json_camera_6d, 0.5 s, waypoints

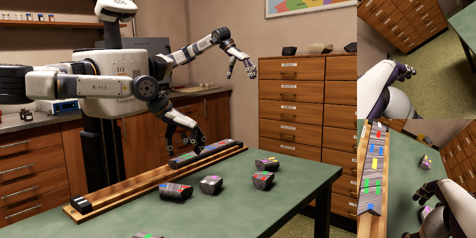R 17 94 843, 5 98 21, 97 -10 21, 62, tips 15 8 124, 24 85 125, 6 85 125, -10 40 66, -22 39 59. L 288 -199 1332, 6 98 21, -78 -8 62, 96, tips 15 12 123, 21 -106 124, 4 -106 125, -13 -107 122, -28 -104 102. Base. Camera 366, -6 -98 -21
{"right": {"position": [0.017, 0.094, 0.843], "rotation": [-0.226, -0.193, 0.955, 0.973, -0.098, 0.211], "gripper": 0.062, "thumb": [0.015, 0.008, 0.124], "index": [0.024, 0.085, 0.125], "middle": [0.006, 0.085, 0.125], "ring": [-0.010, 0.040, 0.066], "little": [-0.022, 0.039, 0.059]}, "left": {"position": [0.288, -0.199, 1.332], "rotation": [-0.627, 0.199, -0.753, -0.777, -0.081, 0.625], "gripper": 0.096, "thumb": [0.015, 0.012, 0.123], "index": [0.021, -0.106, 0.124], "middle": [0.004, -0.106, 0.125], "ring": [-0.013, -0.107, 0.122], "little": [-0.028, -0.104, 0.102]}, "base": [0.000, 0.000, 0.000]}

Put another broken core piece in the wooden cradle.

{"right": {"position": [-0.002, 0.124, 0.764], "rotation": [-0.803, -0.079, 0.591, 0.594, -0.202, 0.779], "gripper": 0.062, "thumb": [0.015, 0.008, 0.124], "index": [0.024, 0.085, 0.125], "middle": [0.006, 0.085, 0.126], "ring": [-0.010, 0.040, 0.066], "little": [-0.021, 0.039, 0.059]}, "left": {"position": [0.288, -0.199, 1.331], "rotation": [-0.627, 0.200, -0.753, -0.777, -0.083, 0.624], "gripper": 0.096, "thumb": [0.015, 0.012, 0.123], "index": [0.021, -0.106, 0.124], "middle": [0.004, -0.106, 0.125], "ring": [-0.013, -0.107, 0.122], "little": [-0.028, -0.104, 0.102]}, "base": [0.000, 0.000, 0.000]}
